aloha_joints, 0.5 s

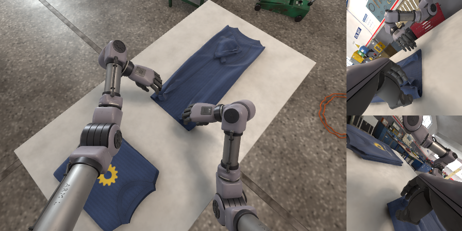R joints 8 -7 117 43 -105 -60, 434 -95 59, 8 21 -98, 20 96 22, 36, tips 15 21 124, 23 73 125, 5 72 125, -13 73 122, -33 73 110. L joints 52 -4 47 48 -104 -96, 599 81 61, 0 -24 -97, 31 92 -23, 36, tips 15 -21 125, 23 -72 125, 5 -73 126, -13 -73 122, -33 -73 110. Torso joints 428. Base. Camera 216 -2 716, 36 -2 -93, -4 -100 0
[0.900, -0.074, 0.817, 0.844, -1.814, -1.671, 0.38, 0.015, -0.021, 0.125, 0.023, -0.072, 0.125, 0.005, -0.073, 0.126, -0.013, -0.073, 0.122, -0.033, -0.073, 0.110, 0.134, -0.115, 2.045, 0.747, -1.827, -1.043, 0.37, 0.015, 0.021, 0.124, 0.023, 0.073, 0.125, 0.005, 0.072, 0.125, -0.013, 0.073, 0.122, -0.033, 0.073, 0.110, 0.428, 0.000, 0.000, 0.000]

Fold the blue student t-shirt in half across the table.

[0.910, -0.078, 0.781, 0.829, -1.795, -1.689, 0.37, 0.015, -0.021, 0.125, 0.023, -0.072, 0.126, 0.005, -0.072, 0.125, -0.013, -0.072, 0.122, -0.034, -0.073, 0.110, 0.131, -0.117, 2.033, 0.734, -1.819, -1.059, 0.38, 0.015, 0.021, 0.124, 0.023, 0.073, 0.125, 0.005, 0.072, 0.125, -0.013, 0.073, 0.122, -0.034, 0.073, 0.110, 0.429, 0.000, 0.000, 0.000]
